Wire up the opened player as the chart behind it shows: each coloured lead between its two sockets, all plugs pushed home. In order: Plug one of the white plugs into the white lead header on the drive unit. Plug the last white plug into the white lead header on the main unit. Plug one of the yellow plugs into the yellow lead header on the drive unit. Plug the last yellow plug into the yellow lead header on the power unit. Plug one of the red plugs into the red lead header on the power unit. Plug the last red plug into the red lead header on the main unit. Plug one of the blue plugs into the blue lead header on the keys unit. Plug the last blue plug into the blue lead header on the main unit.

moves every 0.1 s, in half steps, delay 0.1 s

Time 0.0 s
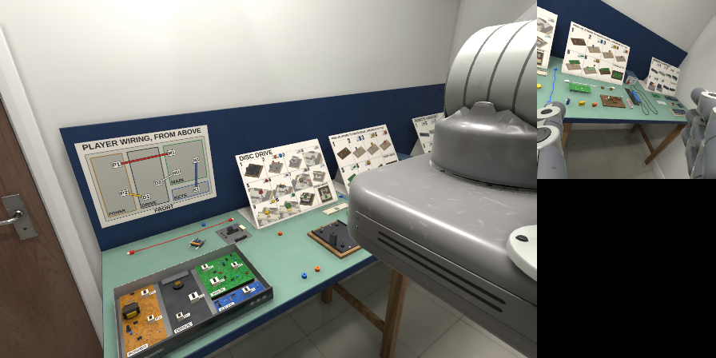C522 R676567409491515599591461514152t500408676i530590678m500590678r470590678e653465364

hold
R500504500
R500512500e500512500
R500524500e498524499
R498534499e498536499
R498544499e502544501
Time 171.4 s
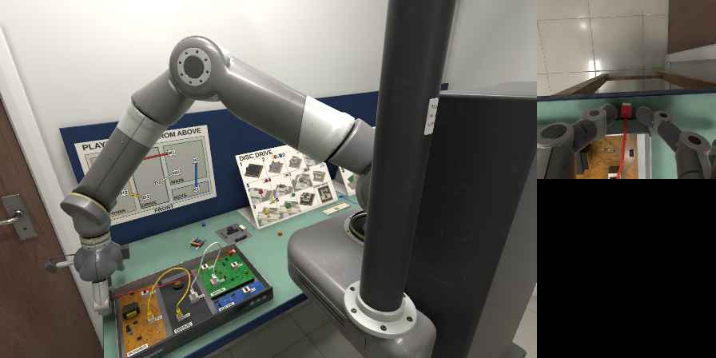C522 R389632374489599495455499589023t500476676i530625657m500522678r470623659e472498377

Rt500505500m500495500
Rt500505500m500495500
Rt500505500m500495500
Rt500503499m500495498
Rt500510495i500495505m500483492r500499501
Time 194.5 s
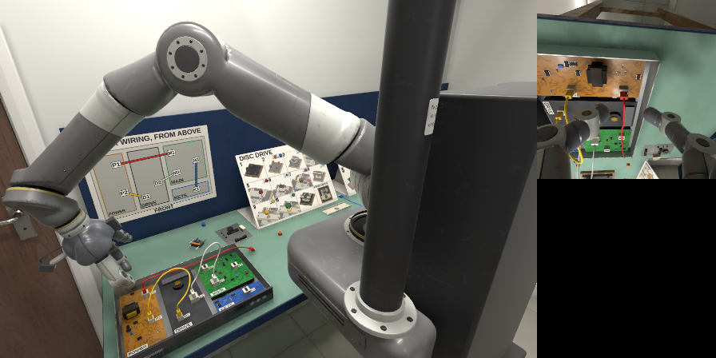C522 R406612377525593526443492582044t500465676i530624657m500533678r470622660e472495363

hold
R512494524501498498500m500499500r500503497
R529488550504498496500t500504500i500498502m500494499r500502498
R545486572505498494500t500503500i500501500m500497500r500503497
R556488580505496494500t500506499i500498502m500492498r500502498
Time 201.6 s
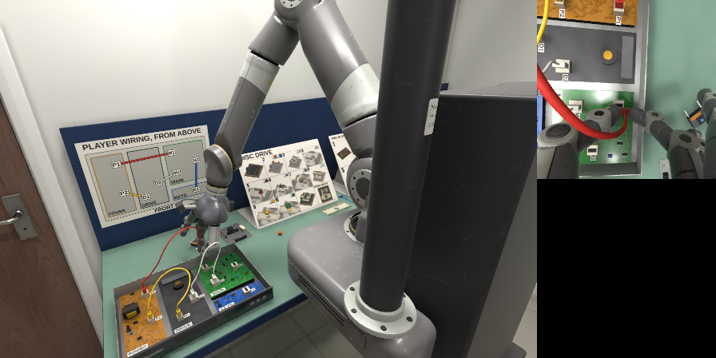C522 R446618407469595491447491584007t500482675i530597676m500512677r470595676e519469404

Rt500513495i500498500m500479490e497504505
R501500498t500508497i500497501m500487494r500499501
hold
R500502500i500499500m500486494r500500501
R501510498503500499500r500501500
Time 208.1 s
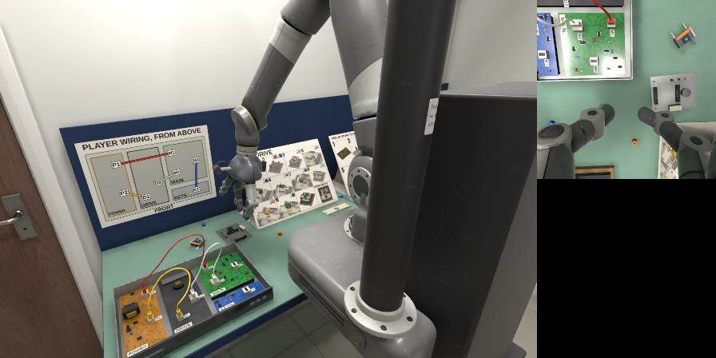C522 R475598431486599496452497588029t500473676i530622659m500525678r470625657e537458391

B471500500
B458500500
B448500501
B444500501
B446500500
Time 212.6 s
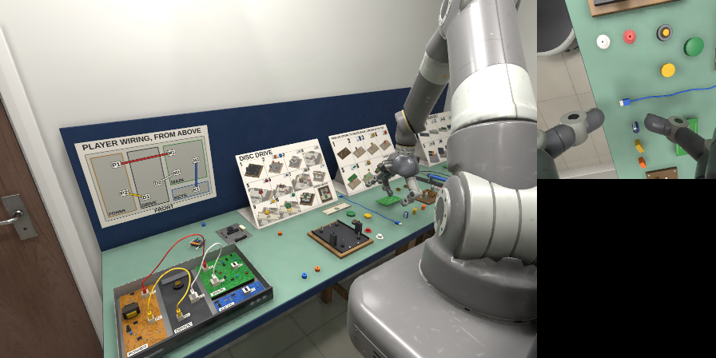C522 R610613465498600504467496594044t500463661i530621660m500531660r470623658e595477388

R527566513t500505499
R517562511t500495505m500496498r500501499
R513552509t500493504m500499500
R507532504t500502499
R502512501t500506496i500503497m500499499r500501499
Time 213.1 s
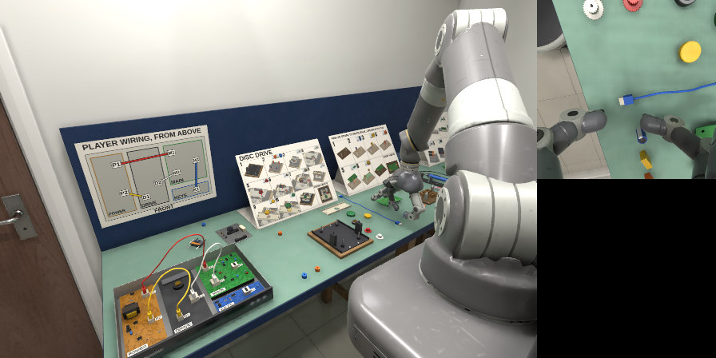C522 R617629469499600502468497595039t500464661i530621660m500526660r470623659e601490398

Rt500499498i500504497m500501500r500502498
R500500500t500503499
Ri500504496m500501501r500504497
Ri500502498
Rt500502500r500502498
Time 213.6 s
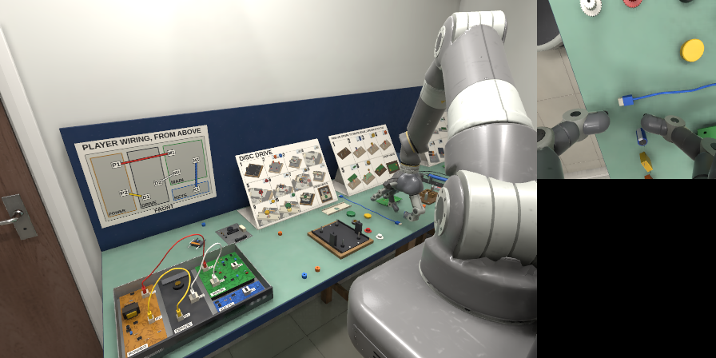C522 R617629469499600503468497595035t500469658i530624657m500527660r470623658e601491398

hold
hold
R497520501
R496540503500498500500
R496542503
R497530501
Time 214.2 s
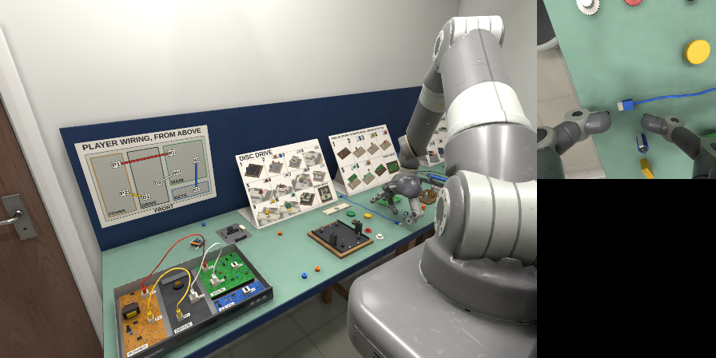C522 R617634469499600503468497595033t500470658i530625657m500527660r470625657e601493400

R500522500
R501518498
R500510500
hold
Rt500500501
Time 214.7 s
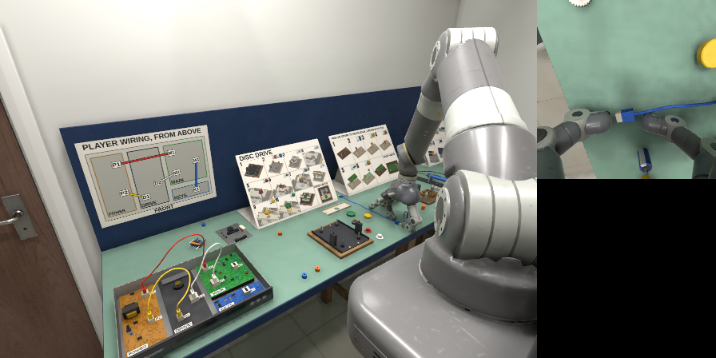C522 R616639469499600503468497595033t500471657i530625657m500527660r470625657e602497403

Rt500503501m500496500
Rt500504501m500495500
Rm500495500
Rt500503500m500495500
Rt500503500m500495500
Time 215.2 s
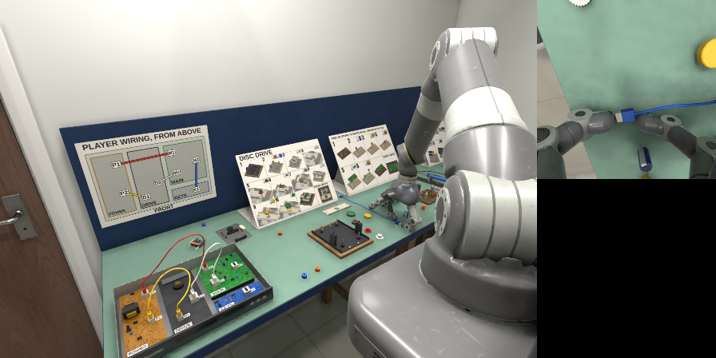C522 R617639469499600503468497595025t500474657i530625657m500522660r470625657e602497403

Rm500495500
Rt500503501m500495500
Rt500504501m500495500
Rt500501500m500498499
Rt500503499i500496504m500494497r500496504
Ri500493506r500493506
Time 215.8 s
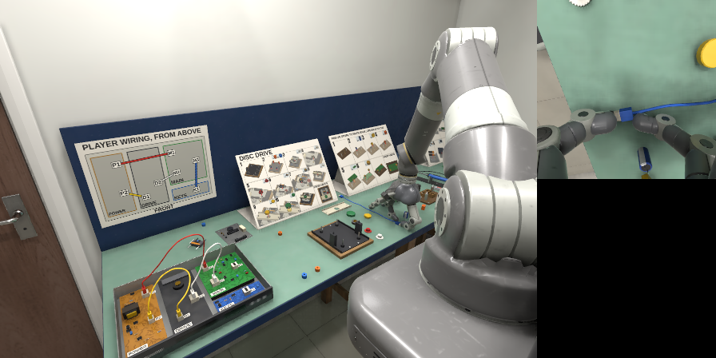C522 R617639469499600503468497595018t500476658i530625657m500517661r470625657e602497403

Ri500493506m500494497r500493506
hold
Ri500495504r500496503
hold
Rr500497502
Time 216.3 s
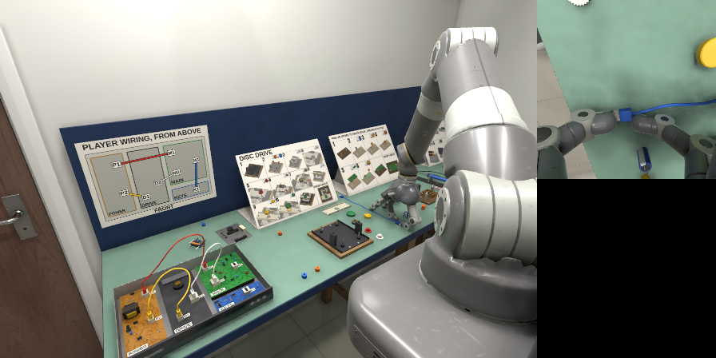C522 R617639469499600503467497595016t500476658i530619662m500516659r470617664e602497403

Rr500497502
hold
Rt500504499r500496502
R498496499
R498488499
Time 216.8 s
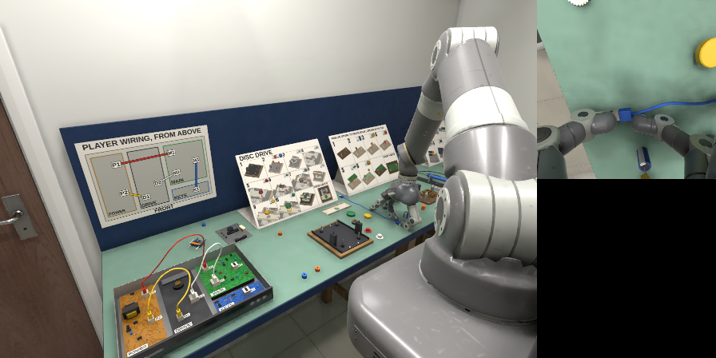C522 R617639469499600504467496594016t500476658i530618663m500515659r470613666e602497402

R501482498
R501480498
R500478500
R500476500
R500484500
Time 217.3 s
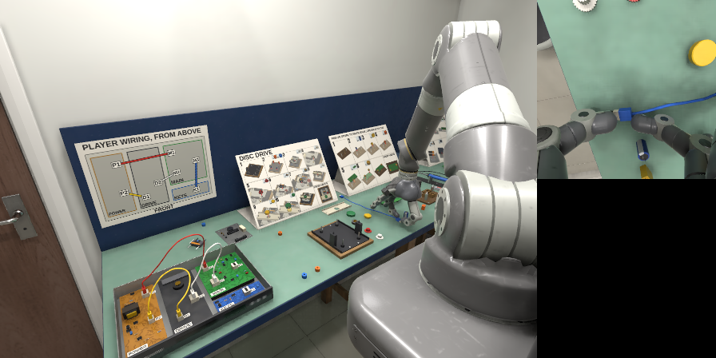C522 R616635469499600503467497594015t500477658i530615665m500515659r470610667e601494401

hold
hold
hold
hold
R497486501498500499500
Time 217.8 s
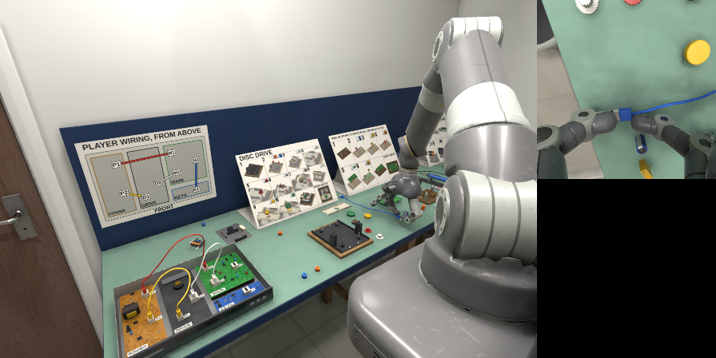C522 R616633469499600503467497594015t500477658i530615665m500515659r470610667e601493400

R496472503494500499500
R493456505492500498500
R492446507490498497500
R490436511489498495500
R488430514487500496500
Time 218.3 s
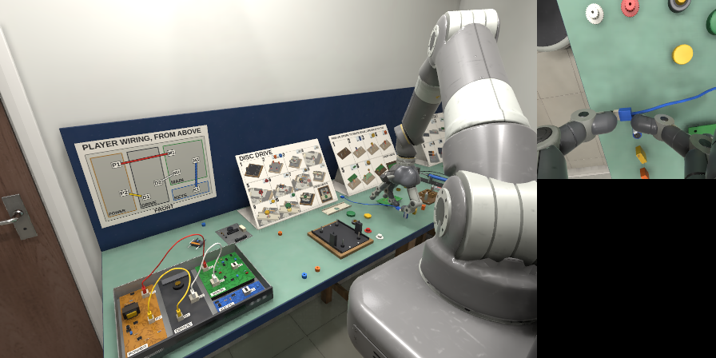C522 R615622470501600497467503594015t500477658i530615665m500515659r470610667e598490399

R487416518485500495500
R485404521483498494500
R482394522481498493500
R481392524479500492500
R482398522481500493500
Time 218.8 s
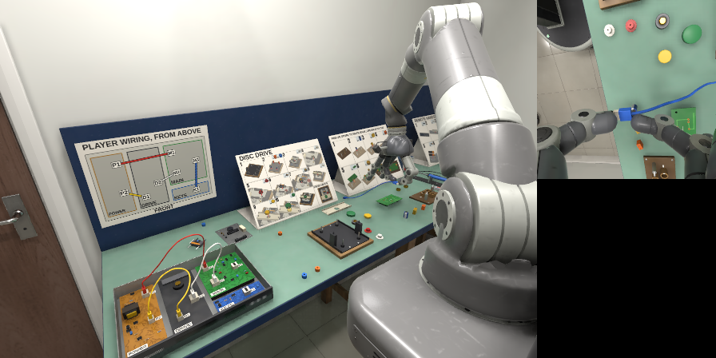C522 R611597475507598483466519592015t500477658i530615665m500515659r470610667e590487399

R483406521484500496500
R485410517486498497500
R487414516488498496500
R482420513491500496500
R478426509493500496500
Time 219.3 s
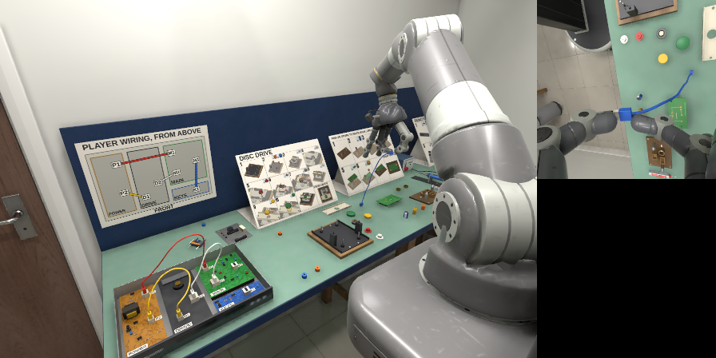C522 R607571480511595472466530589015t500477658i530615665m500515659r470610667e584491403

R470434503494500499500
R457440496
R448448492496500498500
R440452490
R430456487
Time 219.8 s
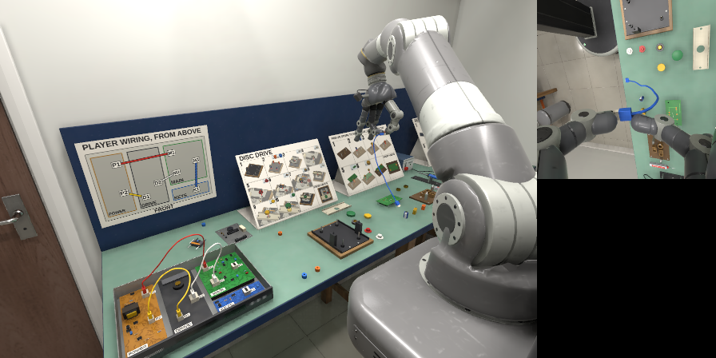C522 R596554480512594468467534588015t500477658i530615665m500515659r470610667e578491404

R421462483
R407470476499498502500
R396474470
R391480468500498500500
R388486464
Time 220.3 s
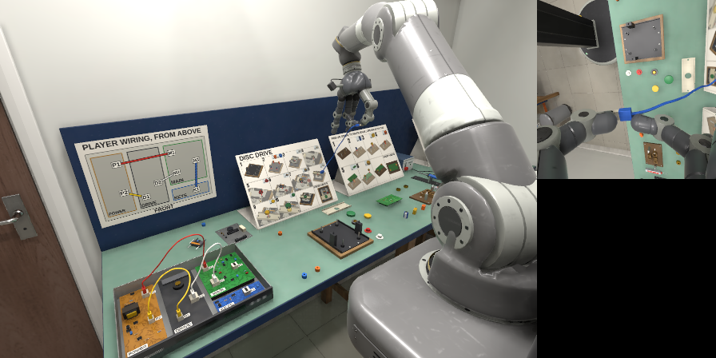C522 R571545474512594469466534588015t500477658i530615665m500515659r470610667e568484398

R386490459498498499500
R386492459499496502500
R384496455499496502500
R383500452
R384502451500496500500e469488478
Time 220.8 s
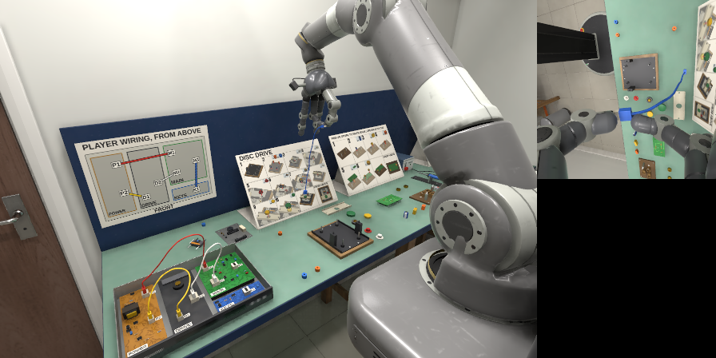C522 R539543462514594469464534587015t500477658i530615665m500515659r470610667e556478389

R386504452e468492479
R388506451499496502500
R386508450499496502500
R389510449499496502500
R390510447499496502500
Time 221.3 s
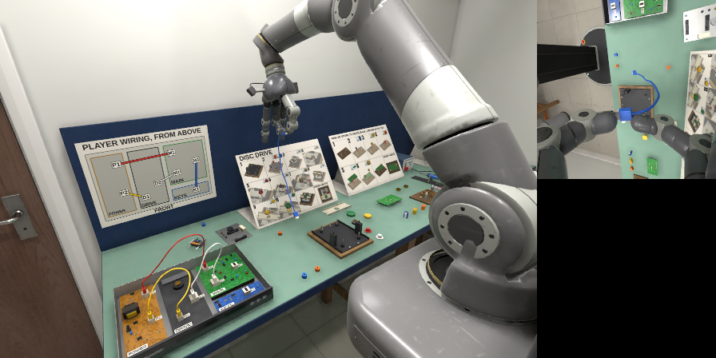C522 R508544448515594469461534585015t500477658i530615665m500515659r470610667e545476383

R392512448
R391514450500496500500
R393514451
R399514452501496503500
R411512455
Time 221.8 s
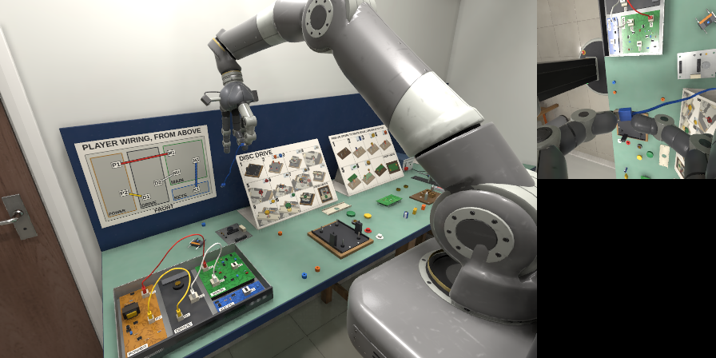C522 R478548434516594470458535584015t500477658i530615665m500515659r470610667e532481381

R423512461499498502500
R436510468
R445508475500498500500
R457506478
R464506482
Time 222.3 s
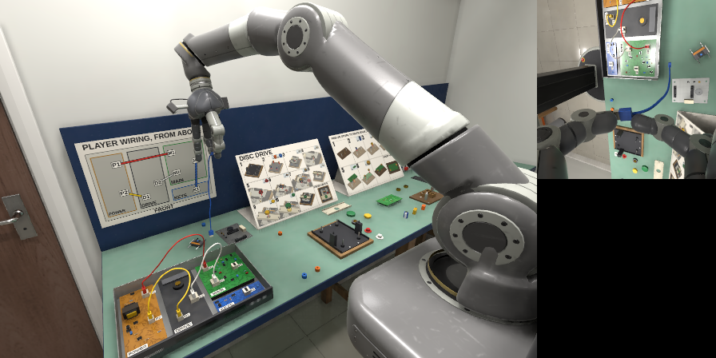C522 R459551425517594470456534583015t500477658i530615665m500515659r470610667e521488379

R477504488499498502500
R487502494
R494500499
hold
hold
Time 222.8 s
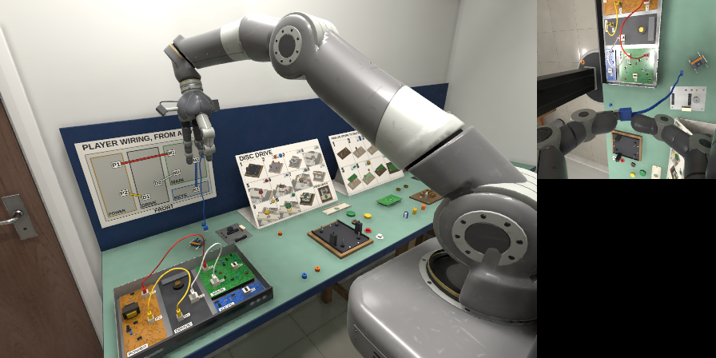C522 R454552423517594470455534582015t500477658i530615665m500515659r470610667e517491379

hold
hold
hold
hold
hold
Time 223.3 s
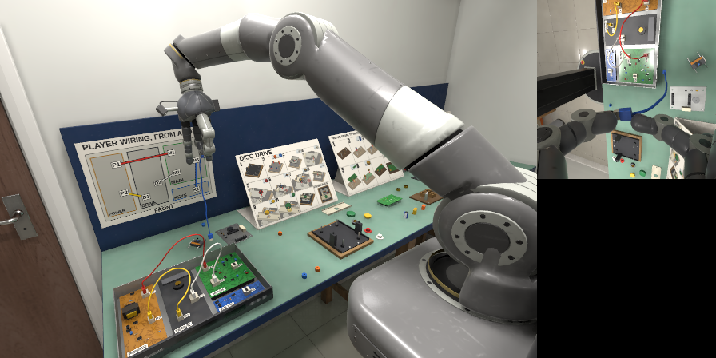C522 R454552423517594470455534582015t500477658i530615665m500515659r470610667e517491379

hold
hold
hold
hold
hold
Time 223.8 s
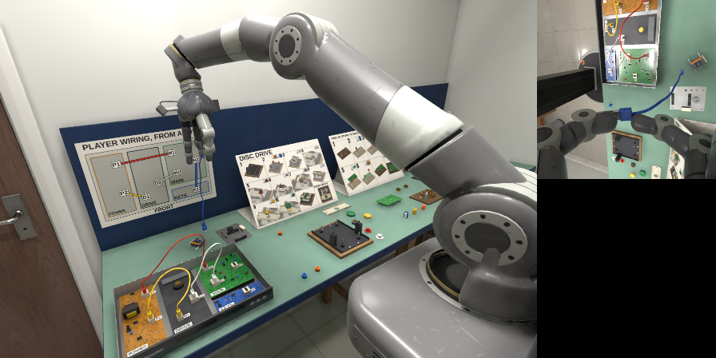C522 R454552423517594470455534582015t500477658i530615665m500515659r470610667e517491379

hold
hold
hold
hold
hold
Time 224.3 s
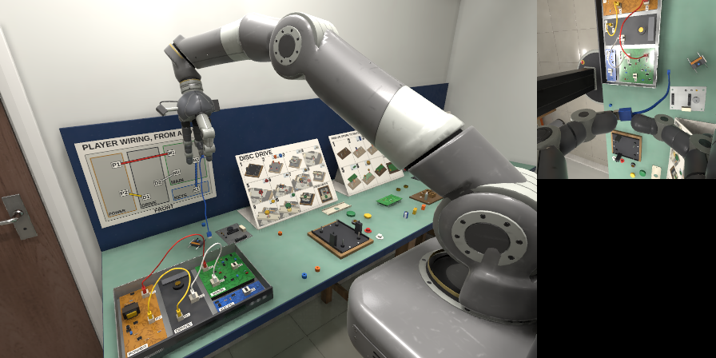C522 R454552423517594470455534582015t500477658i530615665m500515659r470610667e517491379

hold
hold
hold
hold
hold
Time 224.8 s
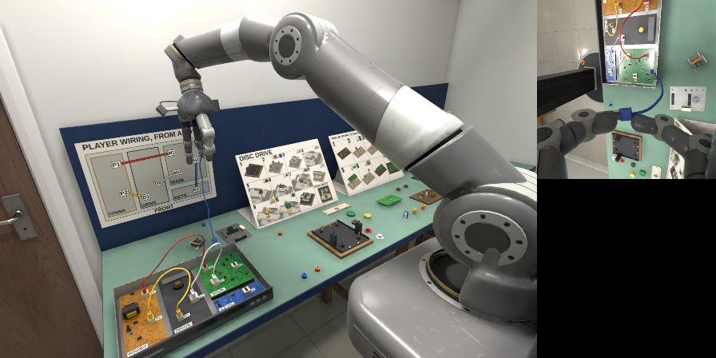C522 R454552423517594470455534582015t500477658i530615665m500515659r470610667e517491379

hold
hold
hold
hold
hold
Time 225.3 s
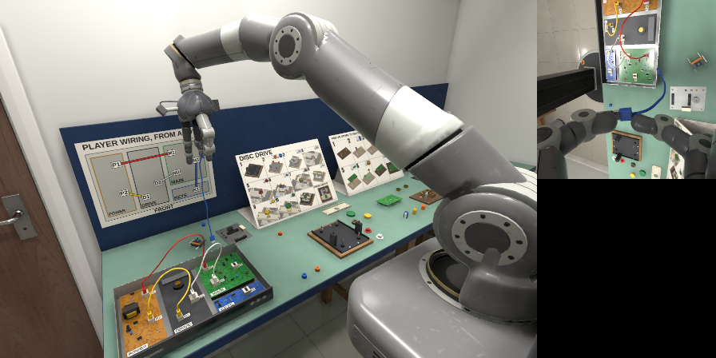C522 R454552423517594470455534582015t500477658i530615665m500515659r470610667e517491379

hold
hold
hold
hold
hold
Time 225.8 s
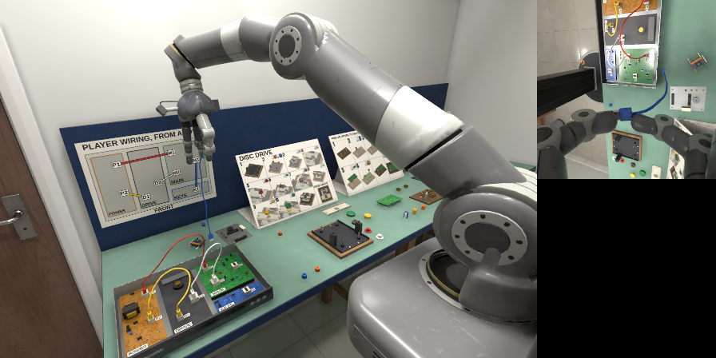C522 R454552423517594470455534582015t500477658i530615665m500515659r470610667e517491379

hold
hold
hold
hold
hold
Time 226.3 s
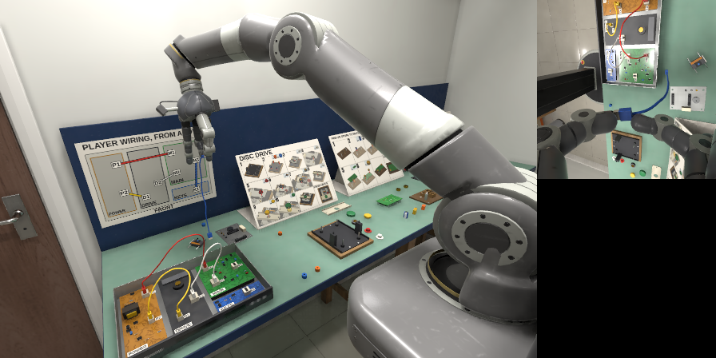C522 R454552423517594470455534582015t500477658i530615665m500515659r470610667e517491379

hold
hold
hold
hold
hold
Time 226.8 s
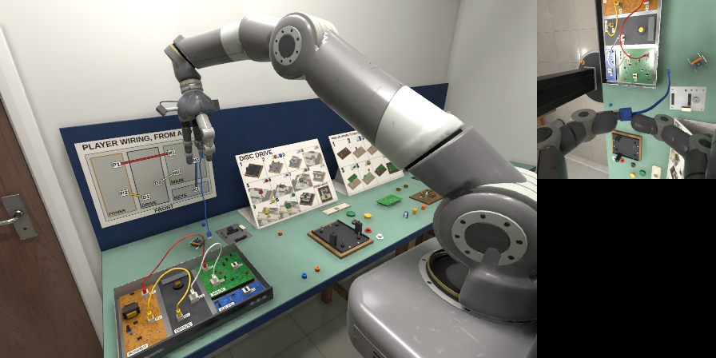C522 R454552423517594470455534582015t500477658i530615665m500515659r470610667e517491379

hold
hold
hold
hold
hold
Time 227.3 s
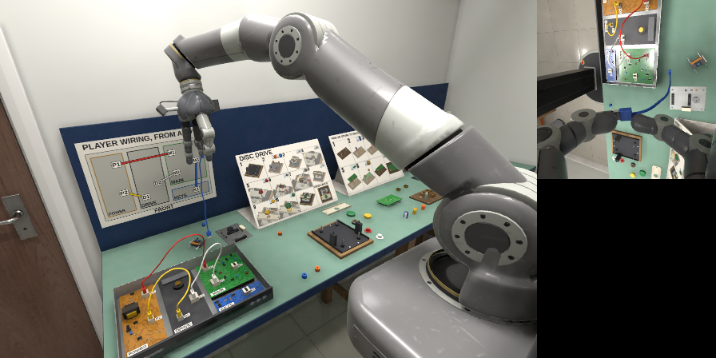C522 R454552423517594470455534582015t500477658i530615665m500515659r470610667e517491379

hold
hold
hold
hold
hold
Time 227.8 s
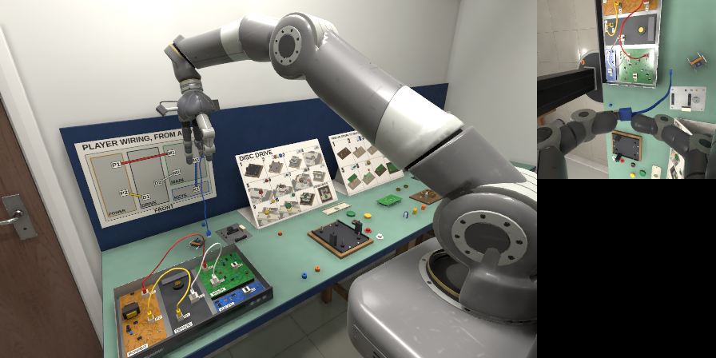C522 R454552423517594470455534582015t500477658i530615665m500515659r470610667e517491379

R502520510502500501500
R504544520505500503500
R505556525505502503500
R507556521505502503500
R513556504506500505500
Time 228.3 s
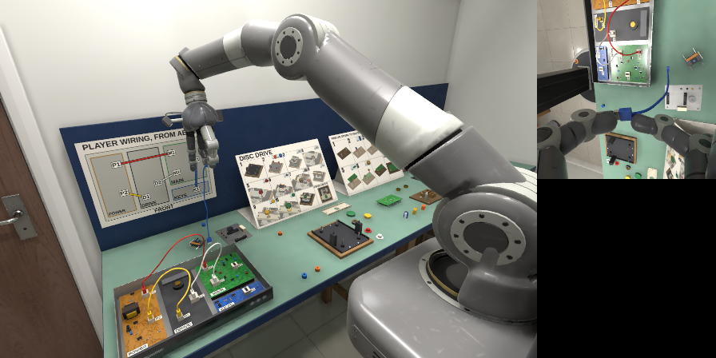C522 R455561427515595472455532584015t500477658i530615665m500515659r470610667e518491380

R521552484508500506500
R530544466511500505500
R534538454511500505500
R539538441511500505500
R546538431512500504500
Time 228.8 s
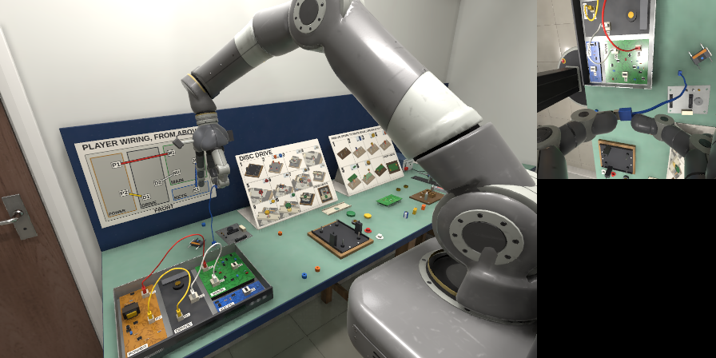C522 R462575420511597480454523586015t500477658i530615665m500515659r470610667e526480374

R550538427513498504500
R551538425513498504500
R550542427512500504500
R547546428513500502500
R543550432513500502500
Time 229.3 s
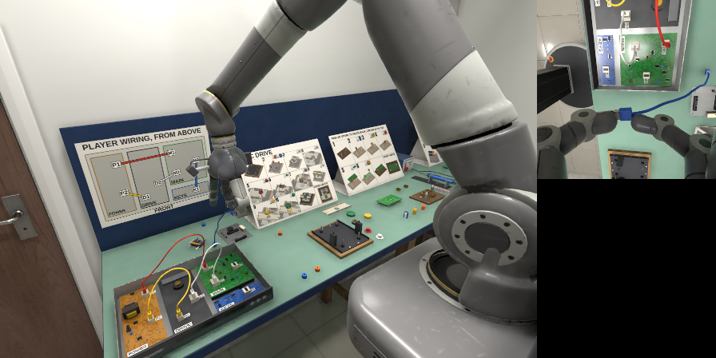C522 R475587400507599492453511587015t500477659i530615665m500515659r470610667e537465359

R541552436513500504500
R540556442513500504500
R537558445513500502500
R535562448513500502500
R534564450513500502500
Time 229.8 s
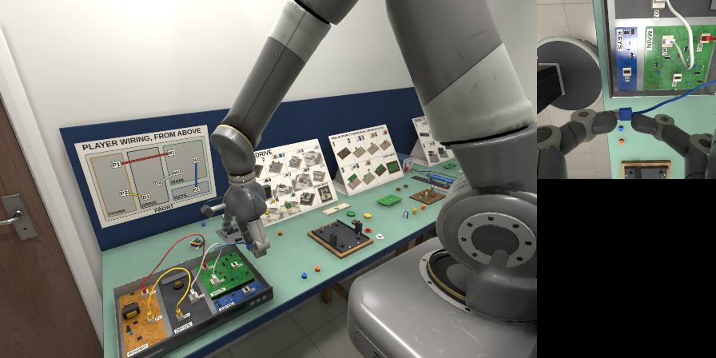C522 R486602383505600505453498588015t500477659i530615665m500515659r470610667e541460349

R530562453512500504500
R528560458512500504500
R521554468512500504500
R514548476509498504500
R512546481507498504500
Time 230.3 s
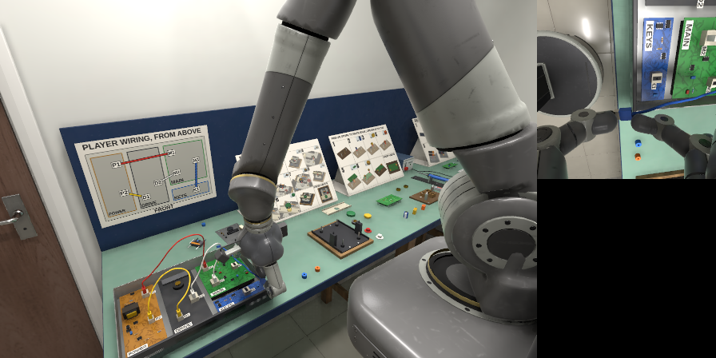C522 R493619373502599515453487587015t500477659i530615665m500515659r470610667e534462343

R512546486507500504500
R508538488
R506526492
R503512499
hold
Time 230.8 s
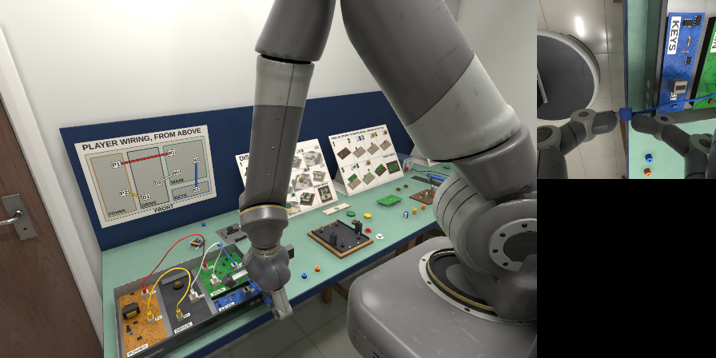C522 R495629370500598519453483587015t500477659i530615665m500515659r470610667e522467338

R500500500
hold
hold
hold
Ri500499501m500495499
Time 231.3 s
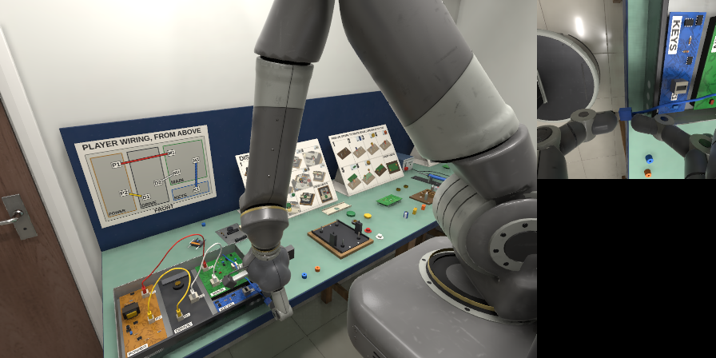C522 R495629370500598519453483587015t500477659i530615665m500515659r470610667e522467337

Rt500501499i500502498m500500499r500504498
Rt500496499i500507494m500507500r500511493
Rt500493500i500509492m500512501r500513490
Rt500493500i500512490m500512501
Ri500509492m500507501
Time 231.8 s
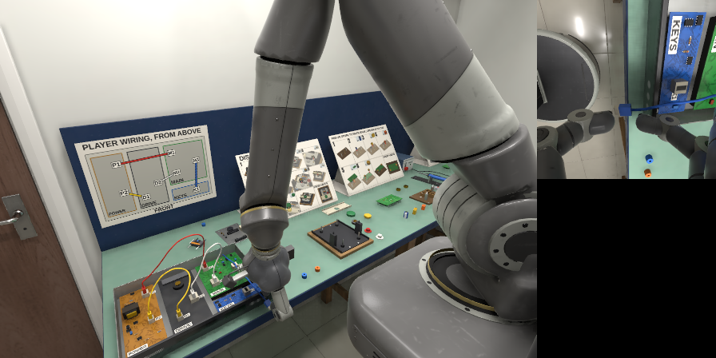C522 R495629370500598519453483587027t500473658i530619662m500523660r470621660e522467337

Rt500498500i500505496m500503500r500503497
Rr500503497
hold
Rr500503497
R500494500r500503497
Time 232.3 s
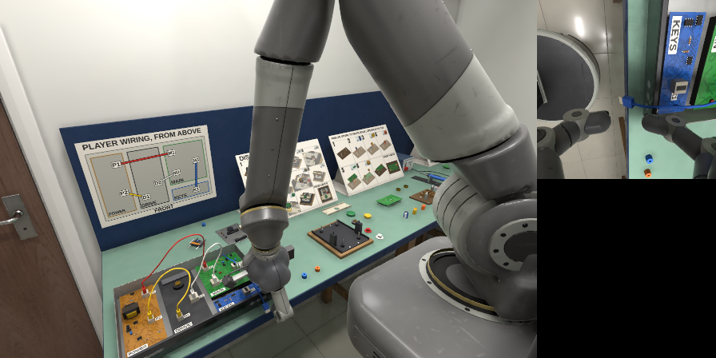C522 R495629370500598519453483587035t500470658i530625657m500528660r470619662e522467337

R500476500r500503497
R500460500r500503497
R503456499
R502462501
R500478500
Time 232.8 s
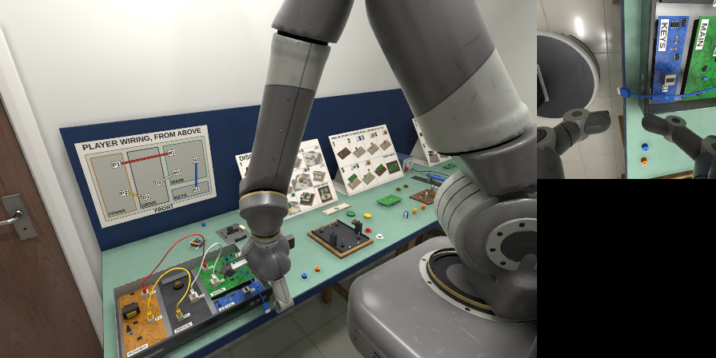C522 R496620370499598519453483586035t500470658i530625657m500528660r470616665e530463337

Rr500506495
hold
hold
hold
Rt500492509m500508508r500504496
Rt500472519m500529518r500505496
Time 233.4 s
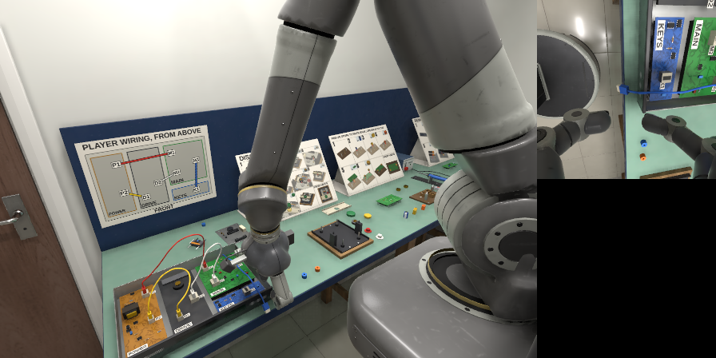C522 R495619370500598519453483586035t500470658i530625657m500528660r470619662e533461338

Rt500456519m500543518
Rt500449509m500546509r500504497
Rr500505496
Rt500481497m500519498
Rt500492497
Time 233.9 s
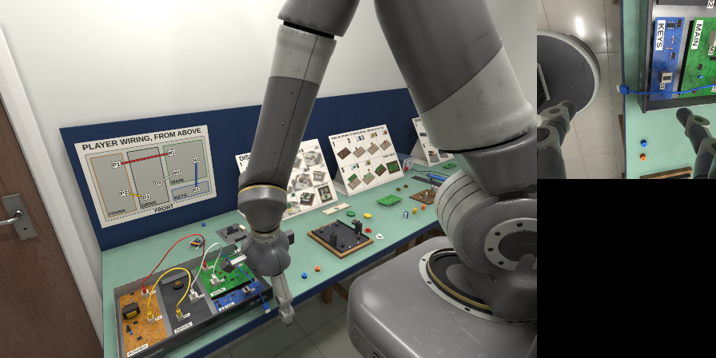C522 R495619370500598519453483587143t500415678i530625657m500582680r470623659e533461338

hold
R500500500500504500500t500502499m500496499
R499500502495516502500t500504500m500495500
R496500504487528503500t500509500m500491500
R495500506482538500500m500498500
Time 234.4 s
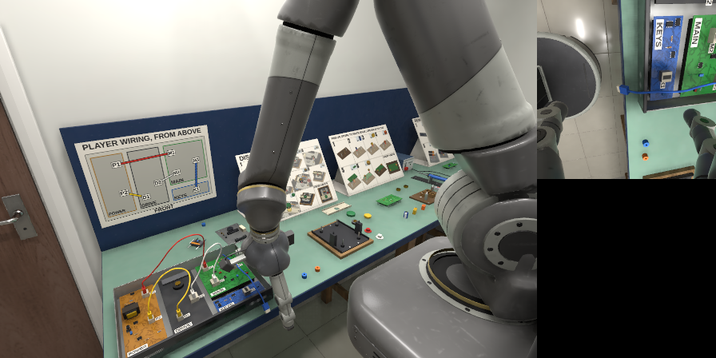C522 R495619370500598518458484589151t500412676i530625657m500586678r470623659e533461339

R495500506480544499500t500503501i500498502m500495502r500500499
R493500505481546497500t500500499i500499500m500498499r500502498
R495500506481546497500t500508499m500490499e503512544
R495500506480546495500t500510499i500501499e501512543
R495500506481546493500t500510500m500490500e493514537
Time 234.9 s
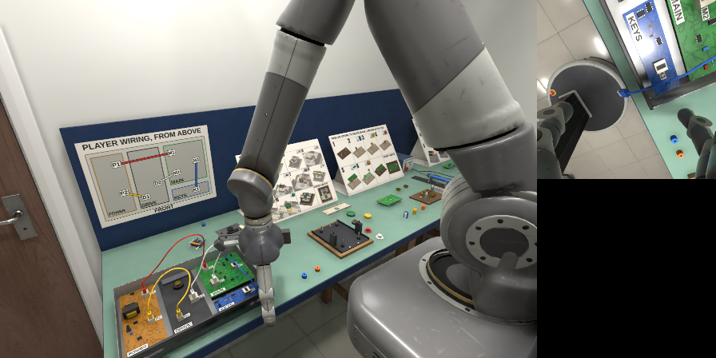C522 R494619371505600500497500600135t500419676i530621660m500577679r470621660e534464350

R496500504482546491500t500507500m500488500e488516532
R495502506483546489500t500506500m500488500
R495502506484546487500t500506500m500489500
R495500506485544486500t500507500m500488500
R496500504484544483500t500508500m500488500
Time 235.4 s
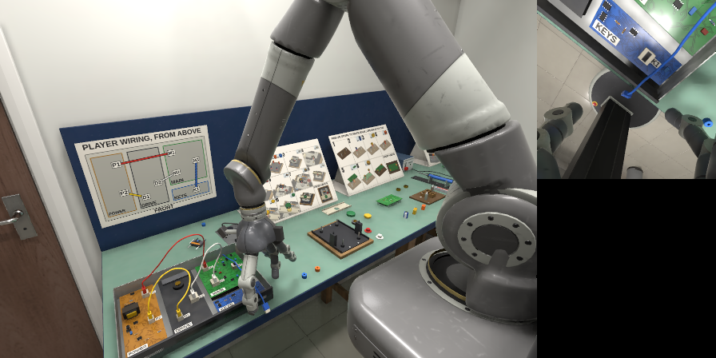C522 R493619372510597480542514590106t500431676i530623659m500560678r470622659e531468358

R495502506485544481500t500509500m500488500
R495502506486542479500t500509500m500488500
R496506504487538480500t500509500m500488500
R498518504491526487500t500509500m500488500
R499528502495514493500t500509500m500488500
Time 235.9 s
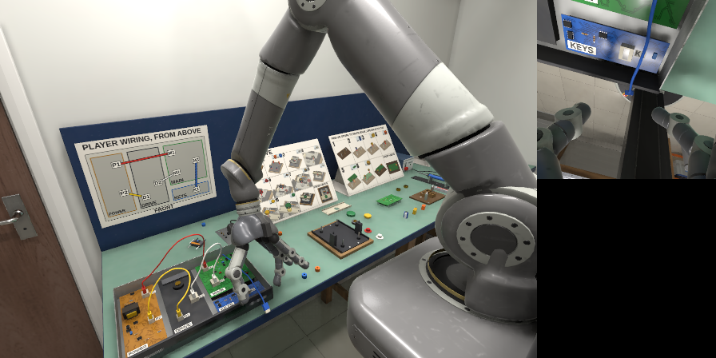C522 R491619373515591462576514563076t500442676i530623659m500542678r470622659e524475364

R499518502499506497500t500511500m500488500
R500506500t500511500m500488500
Rt500512500m500494500
Rt500512500m500495500
Rt500513500
